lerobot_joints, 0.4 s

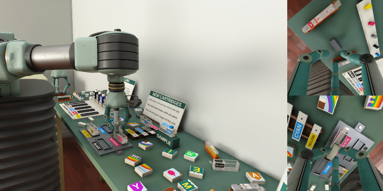R joints 103 53 -111 124 -120 94 42, 408 -255 55, 2 -4 -100, -100 0 -2, 20, tips 0 -19 146, 14 10 145, -14 10 145. L joints 78 84 -83 121 -120 101 5, 348 414 49, 0 -9 -100, 100 0 0, 32, tips 0 24 146, 21 -12 146, -21 -12 146. Torso joints 268. Base. Camera 64 -918 390, 55 79 -26, 83 -56 5
{"right_j1.pos": 102.8, "right_j2.pos": 52.7, "right_j3.pos": -111.2, "right_j4.pos": 124.4, "right_j5.pos": -119.8, "right_j6.pos": 93.8, "right_j7.pos": 42.5, "right_grip.pos": 14, "right_thumb_x.pos": 0.0, "right_thumb_y.pos": -19.4, "right_thumb_z.pos": 146.5, "right_index_x.pos": 13.8, "right_index_y.pos": 9.5, "right_index_z.pos": 145.3, "right_middle_x.pos": -14.5, "right_middle_y.pos": 9.7, "right_middle_z.pos": 145.2, "left_j1.pos": 78.4, "left_j2.pos": 84.4, "left_j3.pos": -83.0, "left_j4.pos": 121.1, "left_j5.pos": -120.2, "left_j6.pos": 100.7, "left_j7.pos": 5.3, "left_grip.pos": 23, "left_thumb_x.pos": 0.0, "left_thumb_y.pos": 24.0, "left_thumb_z.pos": 146.1, "left_index_x.pos": 21.1, "left_index_y.pos": -12.2, "left_index_z.pos": 146.4, "left_middle_x.pos": -20.6, "left_middle_y.pos": -12.1, "left_middle_z.pos": 146.5, "t1.pos": 268.1, "forward.pos": 0.0, "left.pos": 0.0, "turn_left.pos": 0.0}

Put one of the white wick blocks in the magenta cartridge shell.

{"right_j1.pos": 102.2, "right_j2.pos": 52.7, "right_j3.pos": -111.3, "right_j4.pos": 124.3, "right_j5.pos": -120.3, "right_j6.pos": 93.4, "right_j7.pos": 42.7, "right_grip.pos": 13, "right_thumb_x.pos": 0.0, "right_thumb_y.pos": -17.8, "right_thumb_z.pos": 146.1, "right_index_x.pos": 13.8, "right_index_y.pos": 8.6, "right_index_z.pos": 145.3, "right_middle_x.pos": -14.9, "right_middle_y.pos": 9.1, "right_middle_z.pos": 145.5, "left_j1.pos": 78.4, "left_j2.pos": 84.4, "left_j3.pos": -83.0, "left_j4.pos": 121.1, "left_j5.pos": -120.2, "left_j6.pos": 100.7, "left_j7.pos": 5.4, "left_grip.pos": 23, "left_thumb_x.pos": 0.0, "left_thumb_y.pos": 24.1, "left_thumb_z.pos": 146.1, "left_index_x.pos": 21.4, "left_index_y.pos": -12.3, "left_index_z.pos": 146.6, "left_middle_x.pos": -20.8, "left_middle_y.pos": -12.4, "left_middle_z.pos": 146.6, "t1.pos": 268.1, "forward.pos": -0.1, "left.pos": -0.1, "turn_left.pos": 0.0}
